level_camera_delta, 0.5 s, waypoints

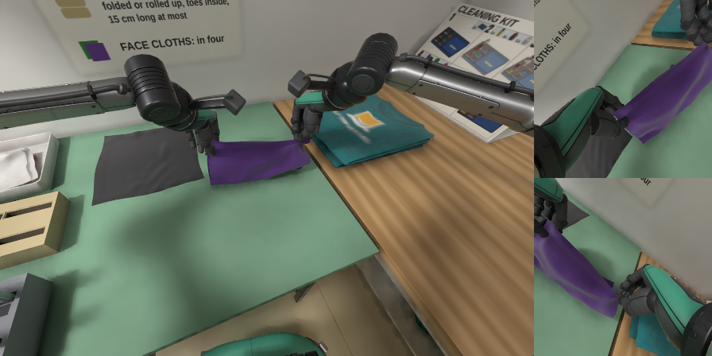R 92 320 393, -4 100 -6, -36 4 93, 0, tips 16 47 121, 21 58 125, 4 55 123, -12 53 122, -27 54 109. L -114 340 363, 4 100 -3, -5 -3 -100, 0, tips 16 -46 122, 20 -60 125, 3 -58 125, -13 -52 122, -27 -54 109. Base. Head -10 38. Camera 1217, 3 76 64, 100 -4 0

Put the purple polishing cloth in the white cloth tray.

R492542531t503519490i499483494m500496498r500501500l500501500 L495530516t503479489i501516494m501510496r500500500l500500500 E499500
